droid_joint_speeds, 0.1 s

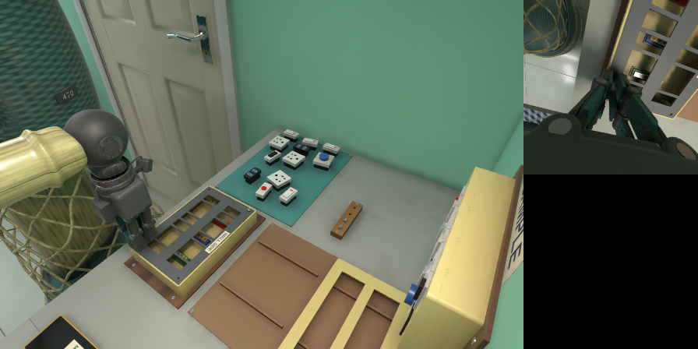R joints 91 60 83 133 -93 -84 -4, 537 -207 839, 0 2 -100, 97 -23 0, 7. Torso joints 562. Camera 924 -485 1321, -31 70 -64, 93 37 -4

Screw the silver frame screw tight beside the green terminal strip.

[0.02, -0.01, -0.01, -0.03, -0.06, -0.08, 1.96, 1.00, -0.008]
